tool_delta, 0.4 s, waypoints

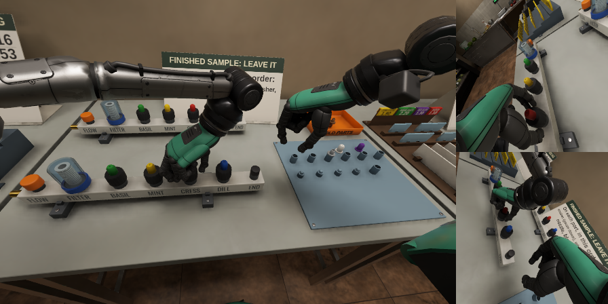R 148 235 281, 0 100 0, -80 0 59, 13, tips 15 27 124, 15 66 126, 7 43 74, -10 40 66, -22 39 59. L -75 323 267, 0 100 0, 93 0 37, 44, tips 15 -17 124, 23 -76 125, 6 -77 125, -10 -40 66, -21 -39 60. Base. Head -19 36. Camera 407, 3 69 72, 100 -5 0

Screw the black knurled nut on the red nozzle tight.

R500501500500500500501t500500500i500500500m500500500r500500500l500500500 L500500501500500506487t500494500i500506500m500507500r500500500l500500500 B500500500
